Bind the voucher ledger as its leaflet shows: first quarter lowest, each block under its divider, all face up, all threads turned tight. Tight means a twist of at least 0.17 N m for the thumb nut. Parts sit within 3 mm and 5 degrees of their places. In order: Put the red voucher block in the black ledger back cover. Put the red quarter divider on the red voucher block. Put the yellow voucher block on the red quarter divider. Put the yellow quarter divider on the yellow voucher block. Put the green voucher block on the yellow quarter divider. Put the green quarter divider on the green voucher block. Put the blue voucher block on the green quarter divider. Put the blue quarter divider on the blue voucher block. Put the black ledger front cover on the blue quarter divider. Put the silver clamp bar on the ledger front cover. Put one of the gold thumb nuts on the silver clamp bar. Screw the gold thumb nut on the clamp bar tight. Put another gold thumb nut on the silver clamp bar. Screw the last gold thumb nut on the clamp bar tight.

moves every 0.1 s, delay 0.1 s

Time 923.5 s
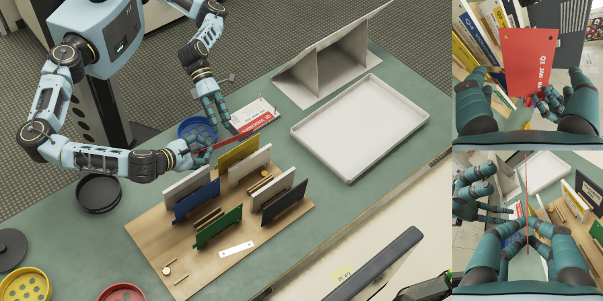C554 R486760439565550557536546419000t519494629i519505630m481506630r481495631e379742435 L497759460536546419502412452112t519570629i519430629m481430629r481571629e489758577

R499499501
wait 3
L503503494500500499500
L506507487501500498500
L509511478501499498500
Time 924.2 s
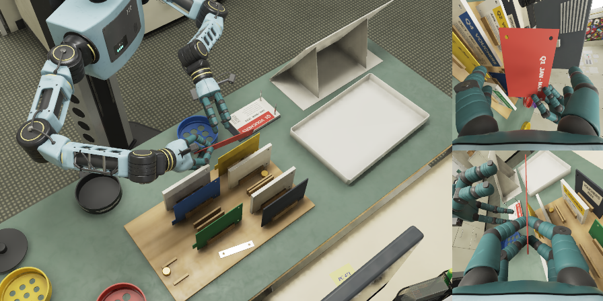C554 R486760439565550557536546419000t519494629i519505630m481506630r481495631e379742435 L498760458537546419501413452112t519570629i519430629m481430629r481571629e488757575

L511513476501499498500
Rt500523486m500462468 L510512478
L508509484e491494486
L505505491e495494492
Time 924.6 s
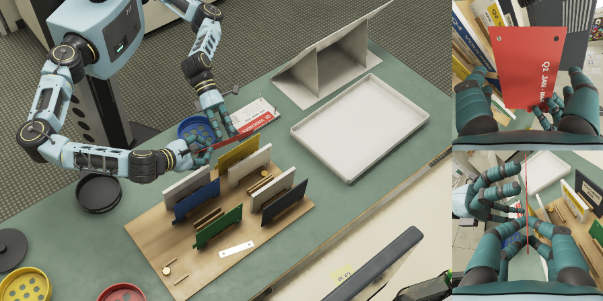C554 R486760439565550557536546419000t519494629i519505630m481506630r481495631e379742435 L501763451538546420501413451112t519570629i519430629m481430629r481571629e484756569

Lt500494502i500506502m500507502r500494502
Lt500487502i500512502m500513502r500488502
Li500511502r500489502e501495500
Lm500507501r500492501
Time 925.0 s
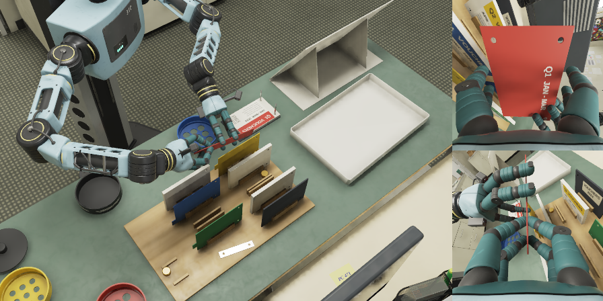C554 R486760439565550557536546419000t519494629i519505630m481506630r481495631e379742435 L502765449538546420500413451108t519561631i519437631m481438631r481563630e484755569

Lt500496501i500508502m500507502r500492502e502492500
Lt500488503i500520504m500520504r500481504
Lt500483503i500526503m500526503r500475503
Lt500487502i500521503m500521503r500480503
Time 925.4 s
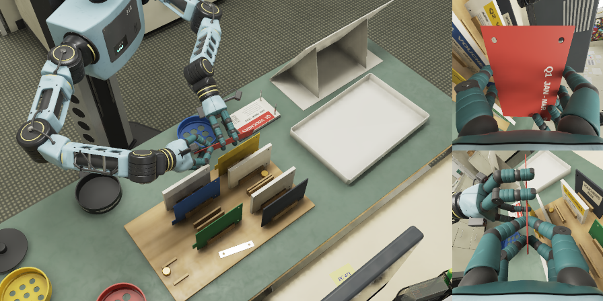C554 R486760439565550557536546419000t519494629i519505630m481506630r481495631e379742435 L502764449538546420500413451101t519558631i519441631m481442631r481558631e484753569

R498498501t500518490i500470479m500469478r500531478 Lt500488502i500519503m500519503r500482503
R493494496t500506497i500489494m500488494r500512494 Lt500489502i500518503m500518503r500483503
R487489490t500499500i500501500m500501500r500499500 Lt500490502i500517503m500517503r500484503
R477481481t500497500i500503500m500503500r500497500 Li500516503m500516503r500484503
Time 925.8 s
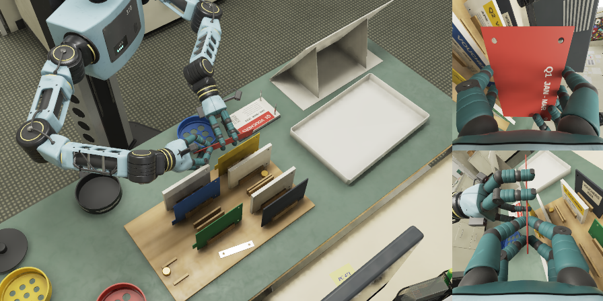C554 R484759438564550557536546419000t519492630i519507631m481507631r481493631e378742435 L502764449538545419500413451100t518558631i519441631m481443632r481559631e484752569

R467476472499501500500t500500499i500500499m500500499r500500499 L502501505501499500500t500489502r500482503
R459479465497503500500t500499499i500501499m500501499r500499499 L503504514504498503500t500488502i500519503m500517502r500480503
R453487461495505501500t500491501i500510500m500510500r500490500 L506509526509496507500t500487502i500520503m500519502r500479503
R448498457492508502500t500489502i500513501m500512501r500487501 L511517543516493513500i500521503
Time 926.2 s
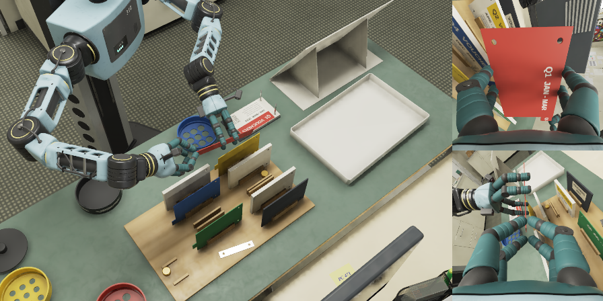C554 R470752425567552553533543416009t519487630i519512630m481513631r481488631e371740436 L504767454538552424506416446100t519557631i519441631m481442632r481559632e486753571

R444508455489511503500t500491502 L515522556522491517500t500488502i500520503
R442515453488513503500t500495501m500506500r500494500 L518525564525490519500m500518503r500481503
R441517452487514503500i500503500 L518526566526490520500t500489502i500519503m500517503
R441518452487514504500e464498514 L518527566527490521500i500518503r500482503
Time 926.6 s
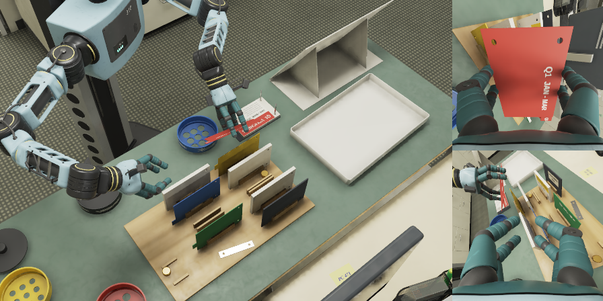C554 R453757410571560537520533408024t519480631i519520631m481520631r481480631e357739440 L509775472533575442526434429100t519557631i519441631m481442632r481559632e491752578

R441517452487514504500t500499500e469500514 L518528566527489521500
R442518452487514504500e473502514 L519528567528489521500
R442518452487515504500 L519528567527489521500i500519503
R442518453486515504500 L519528567527489521500
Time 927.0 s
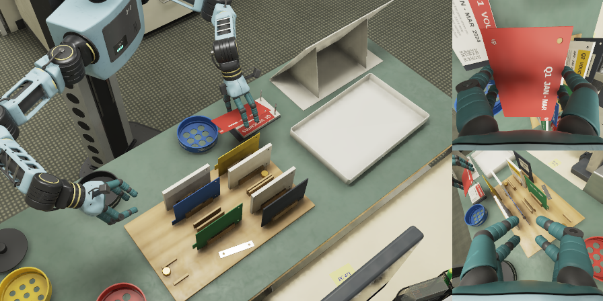C554 R433763393573566516503520402025t519479631i519521631m481521631r481479631e347739445 L516785494519594472547467418100t519557631i519441631m481442632r481559632e494751584

R442518453486514504500 L518529564526490520500
R443519454487514503500 L514530550520492515500
R447522456488513503500 L508530532514495510500
R462524469491510503500 L503525516
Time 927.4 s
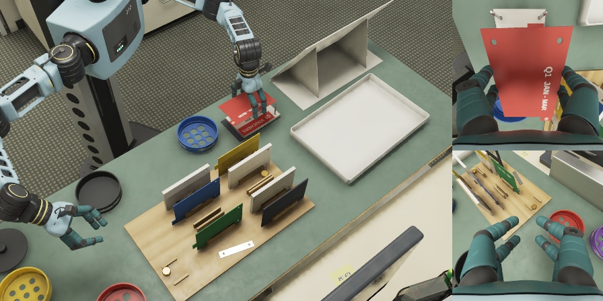C554 R414770377571570494486505401025t519479631i519521631m481521631r481479631e341739449 L521795512502600497559497419100t519557631i519441631m481442632r481559632e494752585

R479524484 L501518507
R492518495 L500511503
R498510500 L500506502
hold
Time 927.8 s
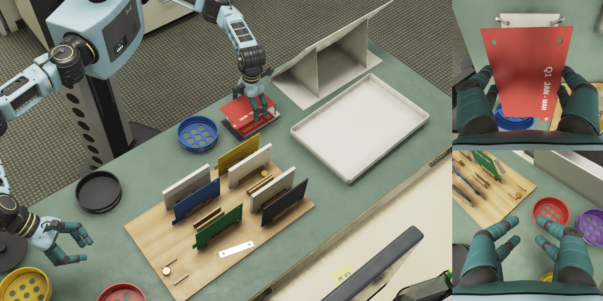C554 R408777372570571487482500402025t519479631i519521631m481521631r481479631e340739450 L521801514500600500559500419100t519557631i519441631m481442632r481559632e494754585

R500500502
L499500501
hold
hold
L505500504500501500500
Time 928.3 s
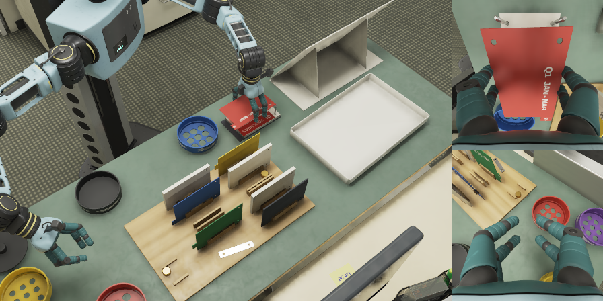C554 R408777372569571487482500402025t519479631i519521631m481521631r481479631e340739450 L521801514500600500559500419100t519557631i519441631m481442632r481559632e494754585

L510500507
L514500510500502501500
L513501510500502501500
L509504507
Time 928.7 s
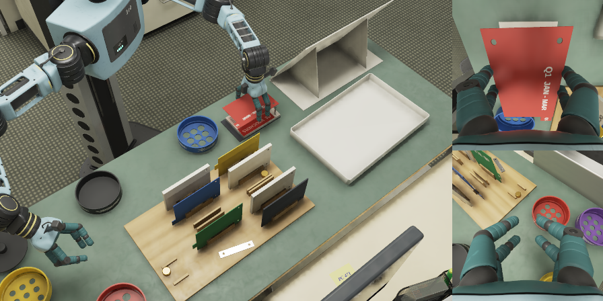C554 R408777373569571487482500402025t519479631i519521631m481521631r481479631e340739450 L525801516499600501557501418100t519557631i519441631m481442632r481559632e494753586

L504507504
L500509502
L498511501
L498514501
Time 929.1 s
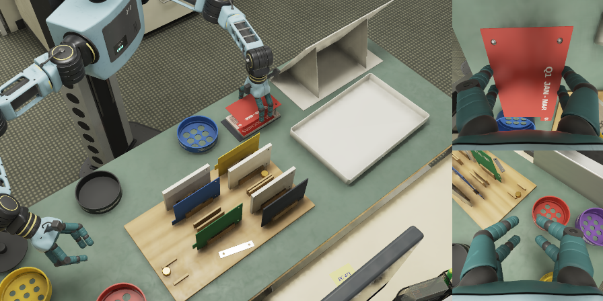C554 R408777372569571487482500402025t519479631i519521631m481521631r481479631e340739450 L526804516499600501557501418100t519557631i519441631m481442632r481559632e494754586

L499518501
L499522501
L500524501
L500522501
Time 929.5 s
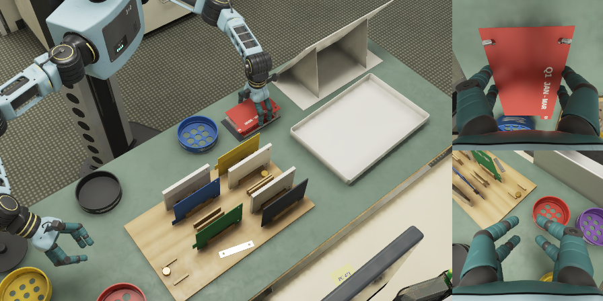C554 R408777373569571487482500402025t519479631i519521631m481521631r481479631e340739450 L526811516499600501557501418101t519557631i519441631m481442632r481559632e493757585

L500518502t500491502i500515503m500513502r500486502
L499511502t500497501i500505501m500504501r500495501
Lt500501500i500499500m500499500r500501500
Lt500503500i500497500m500497500r500503500
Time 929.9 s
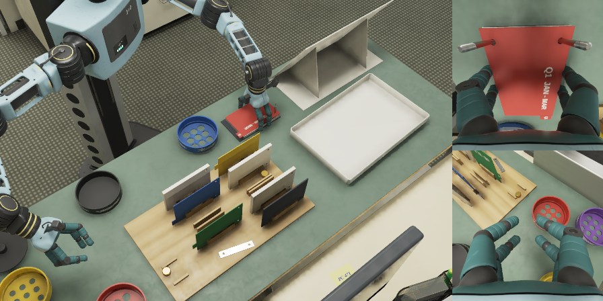C554 R408777372569571487482500402025t519479631i519521631m481521631r481479631e340739450 L526816516499600501557501418103t519559631i519440631m481441632r481560631e492759585

L500499502t500504500i500495500m500495500r500505500
L500495501t500511498i500490497m500489497r500510497
L500489501t500509498i500493498m500492498r500507498
L499480501t500505498m500495498
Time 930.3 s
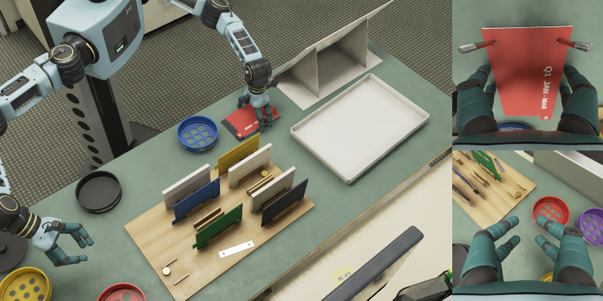C554 R408777372569571487482500402025t519479631i519521631m481521631r481479631e340739450 L526814516499600501557501418112t518569629i519431629m481431630r481569629e493759585

L499469501
L498455500499500499500
L496445496497501498500t500501499i500499499m500499499r500501499
L489442483491504494500t500501500
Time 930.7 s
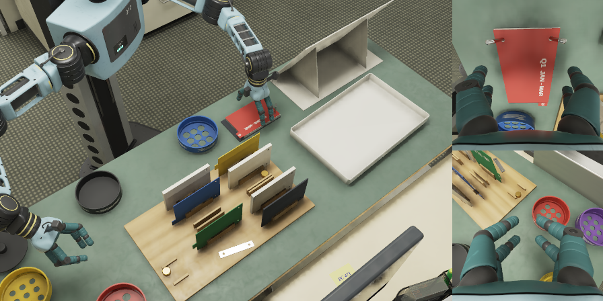C554 R408777372569571487482500402025t519479631i519521631m481521631r481479631e340739450 L526799515501600498557498418112t518570628i519430629m481431629r481570629e494753586

L481446468484506489500
L474452454478508484500m500499500e502495502
L470458447474510482500e500502500
L468461443472510481500
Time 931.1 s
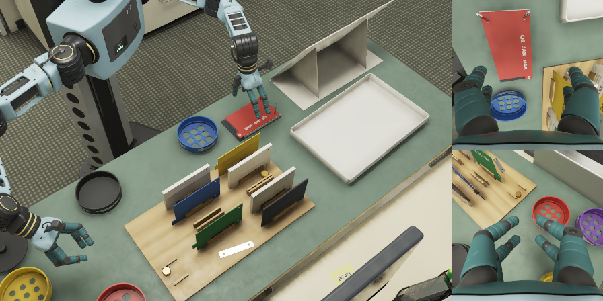C554 R408777373569571487482500402025t519479631i519521631m481521631r481479631e340739450 L519785502515596477548473417112t518570629i519430628m481429629r481570628e495750588

L468462442471511481500
L468463442471511480500
L468463442471511480500
L468463442471511480500
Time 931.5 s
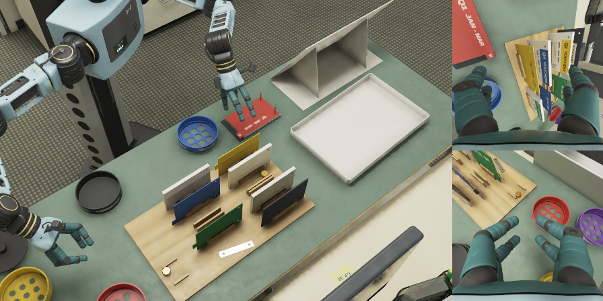C554 R408777372569571487482500402025t519479631i519521631m481521631r481479631e340739450 L508772481530578445528438427112t518570629i519429628m481429629r481570628e494751585

L468464443471511480500
L472469450474509483500
L478475461479507486500
L486485477487505491500
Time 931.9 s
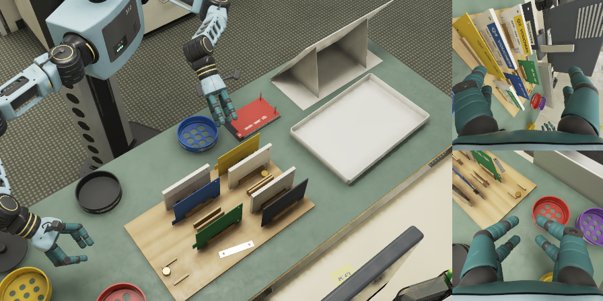C554 R408777372569571487482500402025t519479631i519521631m481521631r481479631e340739450 L498759462536550421505414448112t518570629i519429628m481429629r481570628e491752579

L493492490
hold
hold
L500500501499500500500
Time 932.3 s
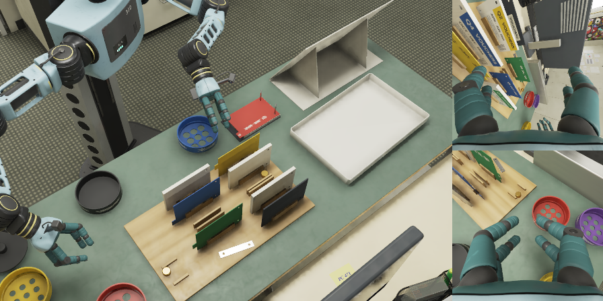C554 R408777373569571487482500402025t519479631i519521631m481521631r481479631e340739450 L497758460536546419502413451112t518570629i519429628m481429629r481570628e491753578

hold
hold
B499499503
B498498510
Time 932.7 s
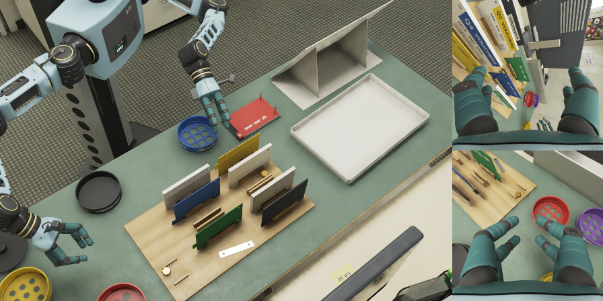C554 R409777372569571488482500402025t519479631i519521631m481521631r481479631e340739450 L498759461537546419502412452112t518570629i519429628m481429629r481570628e490753578

B496495521
B494493532
L499499501 B492490543
B490488553
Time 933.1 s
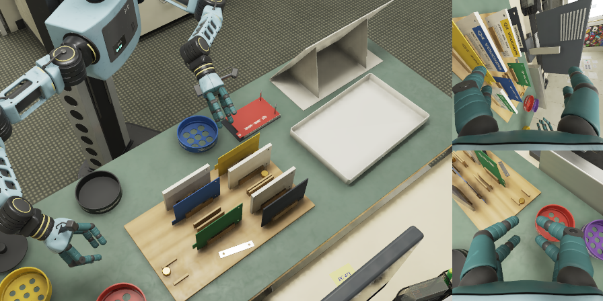C554 R422777373570571493490500400025t519479631i519521631m481521631r481479631e347739445 L503759468543546422506412452112t518570629i519429628m481429629r481570628e486753585

B488486562
B487484569
B486482575
B486481579
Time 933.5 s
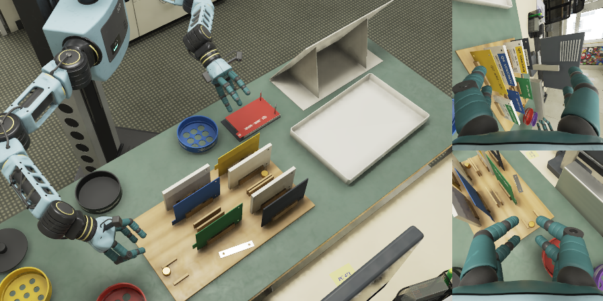C554 R455777380570571509513500401025t519479631i519521631m481521631r481479631e364739434 L513758490559545434516412455112t518570629i519429628m481429629r481570628e472753599

B485481581
B485481582
B485481582
B486481579
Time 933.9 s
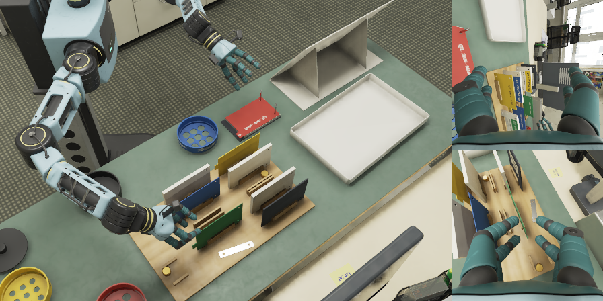C554 R488777395566571526536500407025t519479631i519521631m481521631r481479631e386739426 L518758516573545449527412460112t518570629i519429628m481429629r481570628e453753612

B486482575
B487484569
B489486562
B490488553
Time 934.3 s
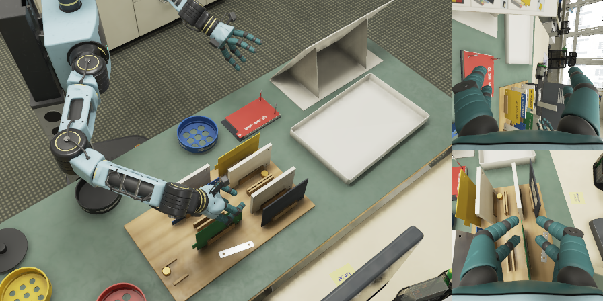C554 R510777410560571537552500414025t519479631i519521631m481521631r481479631e407739423 L518758535581545463533412465112t518570629i519429628m481429629r481570628e435753619

R499499501 B492490543
B493492533
B496495522
B498498511
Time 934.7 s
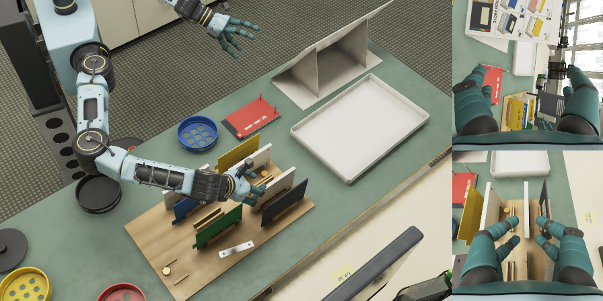C554 R522777422556571543560500420025t519479631i519521631m481521631r481479631e418739424 L517758546584546472537412469112t518570629i519429628m481429629r481570628e425753621

hold
hold
hold
hold
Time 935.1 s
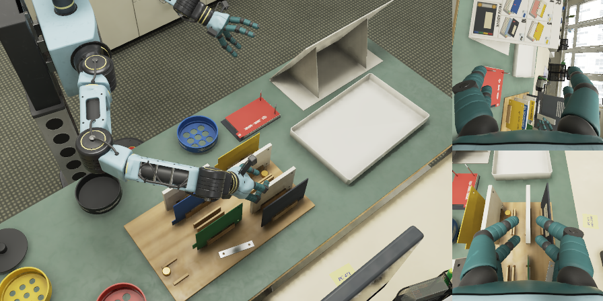C554 R522777422556571543561500420025t519479631i519521631m481521631r481479631e418739424 L517758547585546472537412469112t518570629i519429628m481429629r481570628e425753621

R499507501
R500516502
R501528503
R501535503
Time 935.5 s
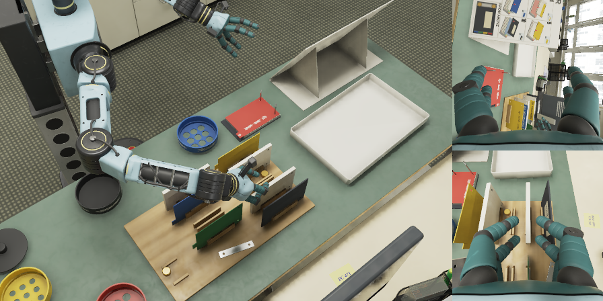C554 R522784423556571543561500420025t519479631i519521631m481521631r481479631e419740424 L517758547585546472537412469112t518570629i519429628m481429629r481570628e425753621

R500535502
R499531501t500505500i500495500m500496500r500505500
R499524500
R498517500t500505500i500495500m500496500r500505500
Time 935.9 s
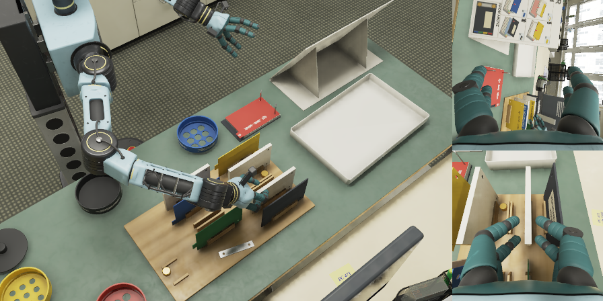C554 R523793423556571543561500420019t519483631i519518631m481519631r481482631e420741424 L517758547584546472537412469112t518570629i519429628m481429629r481570628e425753621

R499510500t500505500i500495500m500496500r500505500
R498504501t500505500i500495500m500496500r500505500
Rt500505500i500495500m500496500r500505500
Rt500505500i500495500m500496500r500505500
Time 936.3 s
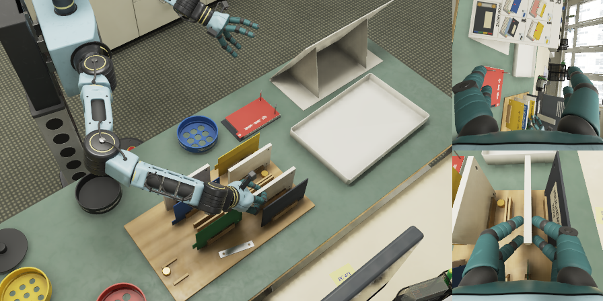C554 R522796423556571543560500420009t519488631i519513631m481514631r481488631e420741424 L517758547585546472537412469112t518570629i519429628m481429629r481570628e425753621

Rt500500499i500501500m500496500r500505500
Rt500502499i500498499m500499500r500502499
Rt500512494i500481491m500483492r500517491
R499498501t500523488i500466479m500469481r500531480
R499491501t500528482i500458468m500460470r500539469
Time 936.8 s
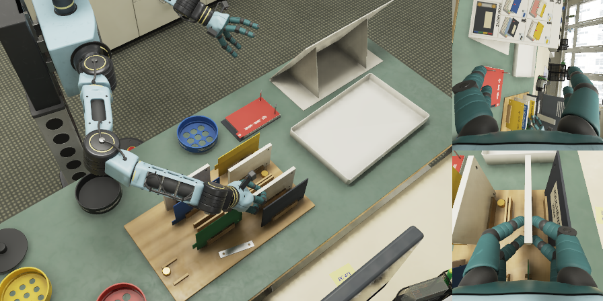C554 R523796423556571543560500420005t519491630i519512631m481512630r481490631e420741424 L517759547585546472537412469112t518570629i519429628m481429629r481570628e425753621

R499481501i500459469
R499464501t500527483m500462471r500538470
R498450502r500538471
R498438507501499500500
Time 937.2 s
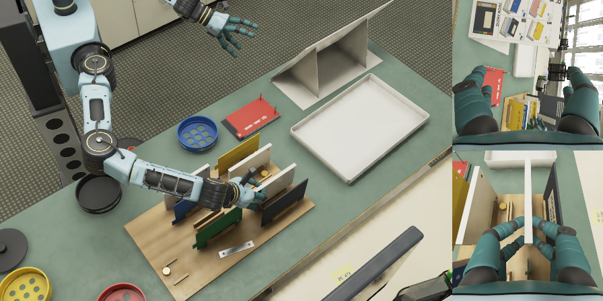C554 R523787423556571543560500420004t519491630i519511631m481511630r481491630e419740424 L517758547585546472537412469112t518570629i519429628m481429629r481570628e425753621

R498436517502498500500
R499448536505495502500
R500465555507491504500
R501480569509489505500
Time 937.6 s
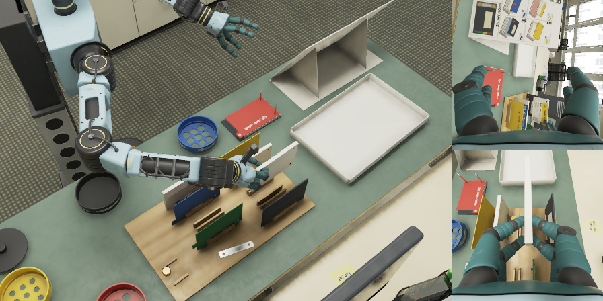C554 R523769433552571548564505423004t519491630i519511631m481511630r481491630e419737424 L517758547585545472537412469112t518570629i519429628m481429629r481570628e425753621

R501488574510488506500
R500492576510488506500
R499493576510487506500
R499493576510487506500
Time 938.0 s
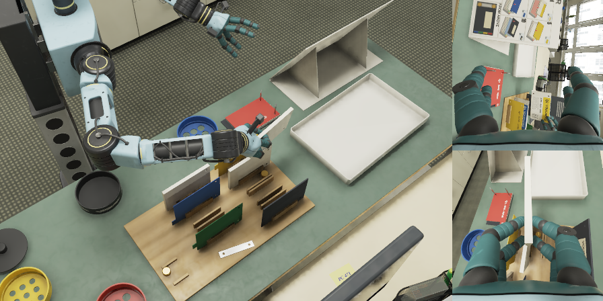C554 R524766458540568561573517434004t519491630i519511631m481511630r481491630e425738425 L517758547585546472537412469112t518570629i519429628m481429629r481570628e425753621

R500493577510487506500
R500493577510488506500
R500493577510488506500
R499493577510488506500
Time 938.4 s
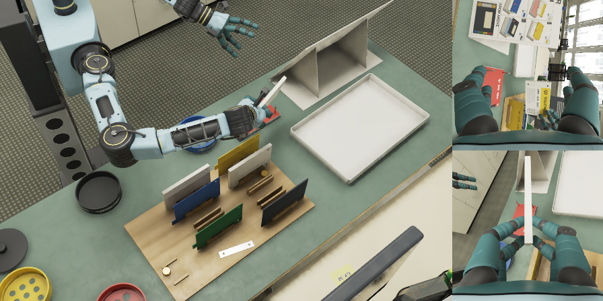C554 R524763487523563574581531449004t519491630i519511631m481511630r481491630e436739429 L517758547585546472537412469112t518570629i519429628m481429629r481570628e425753621

R500493577510488506500
R500493576510488506500
R500493574510488506500
R499494565509490505500e534503527 Le500501499
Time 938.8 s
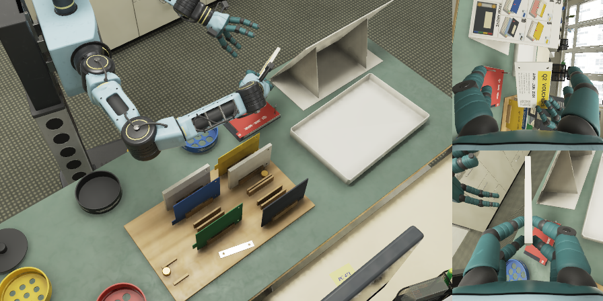C554 R525761513507555583584542465004t519491630i519511631m481511630r481491630e449741437 L517758547585546472537412469112t518570629i519429628m481429629r481570628e425753621

R499495553507492504500
R499496533505495502500t500526484i500459468
hold
hold
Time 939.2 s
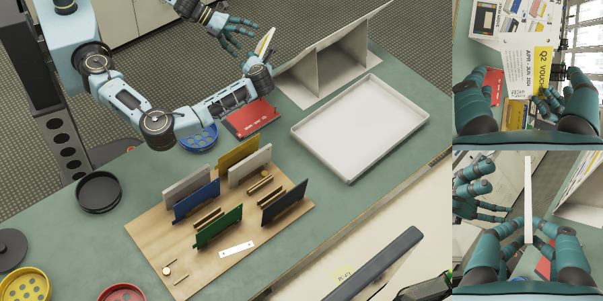C554 R525760524501551586585546472004t519491630i519511631m481511630r481491630e456741443 L517759547585546472537412469112t518570629i519429628m481429629r481570628e425753621

hold
hold
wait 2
R498499501
B501501495
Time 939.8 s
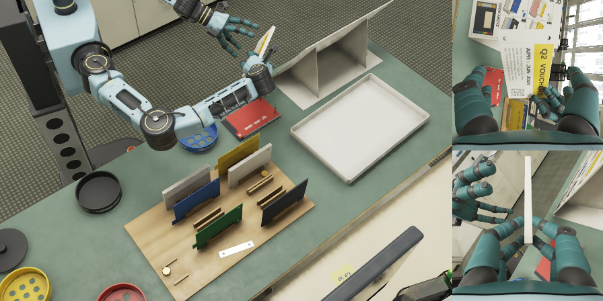C554 R525760524501551586585546472004t519491630i519511631m481511630r481491630e456741443 L517758547585546472537412469112t518570629i519429628m481429629r481570628e425753621

B503503485
B506506473
B508509462
B510511452
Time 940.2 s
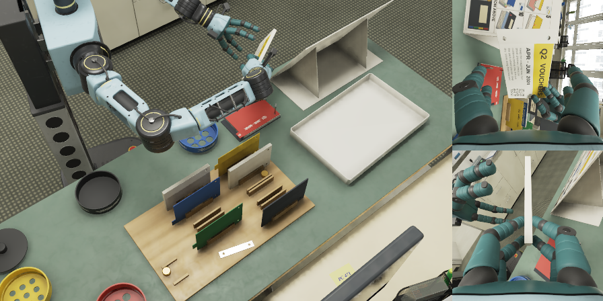C554 R525760518506551586583546468004t519491630i519511631m481511630r481491630e450741440 L518758541583546468535412467112t518570629i519429628m481429629r481570628e431753620

B512512443
B515514435
B516515428
B517516423
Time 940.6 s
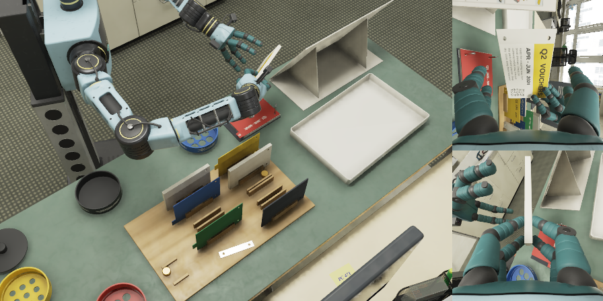C554 R522760498520551584576546454004t519491630i519511631m481511630r481491630e434741434 L519758522576546454529412461112t518570629i519429628m481429629r481570628e448753614

B518517420
B518517418
B518517418
B518517419
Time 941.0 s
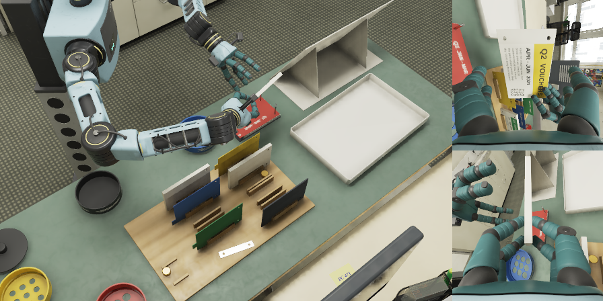C554 R511760470541551576562546436004t519491630i519511631m481511630r481491630e412741430 L514758494561546436518412455112t518570629i519429628m481429629r481570628e468753603

B517517422
B516515427
B515514434
B513513441
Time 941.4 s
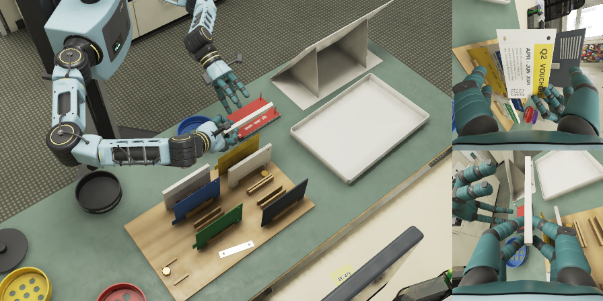C554 R499760452555551566548545425004t519491630i519511631m481511630r481491630e392741432 L507758475548546425509412453112t518570629i519429628m481429629r481570628e484753588

B511511450
Rt500525485m500461470 B508508460
B506506470
B504504481
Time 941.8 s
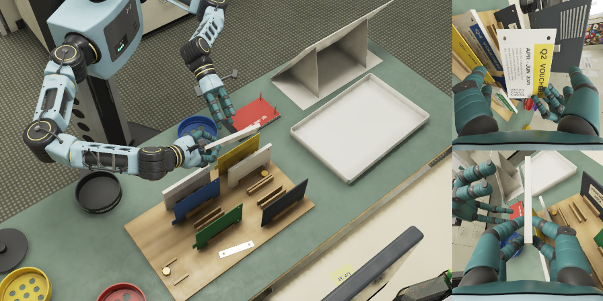C554 R488760440563551558538546419004t519491630i519511631m481511630r481491630e380741435 L499759462537546419502412452112t518570629i519429628m481429629r481570628e491753579

hold
hold
hold
hold
